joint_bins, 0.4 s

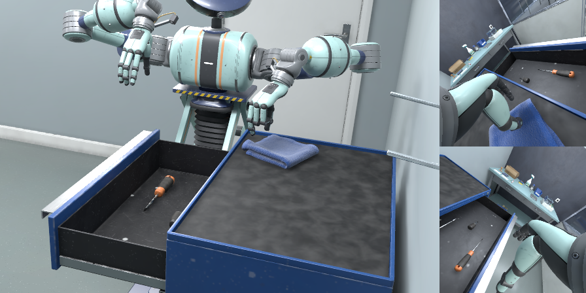R joints 112 33 -76 107 -101 99 -108, 517 -90 341, 0 0 -100, 100 0 0, 96, tips 15 -12 123, 21 106 124, 4 106 125, -13 107 122. L joints 131 67 -117 111 98 -59 16, 527 287 241, 0 1 -100, -88 47 1, 27, tips 15 -18 124, 15 -76 125, 6 -43 74, -10 -40 66. Torso joints 322. Camera 1979 574 779, -89 -25 -38, -29 96 6

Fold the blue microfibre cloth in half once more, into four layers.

128 128 128 128 128 128 127 255 128 128 128 128 128 128 128 128 128 128 128 128 127 126 128 127 126 128 129 72 128 128 128 128 128 128 128 128 128 128 128 128 128
